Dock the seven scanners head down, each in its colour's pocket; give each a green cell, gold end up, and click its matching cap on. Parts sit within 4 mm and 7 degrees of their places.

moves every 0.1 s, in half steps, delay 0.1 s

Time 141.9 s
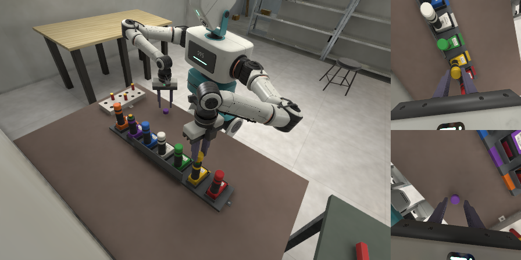C545 R471672470500600500401500486051e419589522 L514637355500600500579500562032e583594370

hold
R500500500
R500512500 L500506500
R500534500500498500500 L503512499501500498500
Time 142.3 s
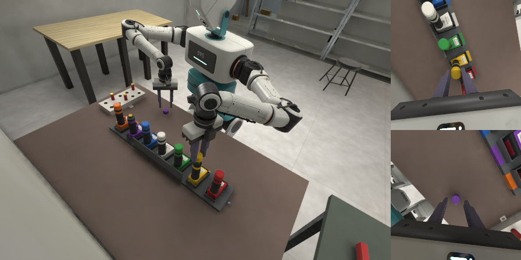C545 R471672470500600500401500486051e419589522 L514637354500600500579500561032e583594370

R500544500e503518488 L503520499
R500538500 L500524500
R500522500 L500524500
L500522500
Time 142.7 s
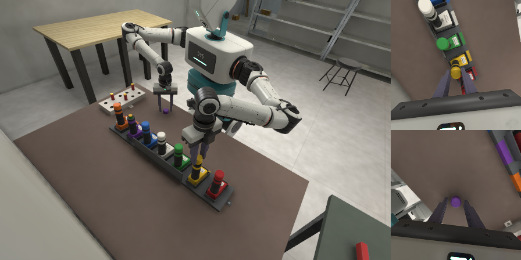C545 R471680470500600500401500485051e419592520 L514641354501600500579499561032e583596370

R500502500 L501524498
L501532498
L501538498
hold
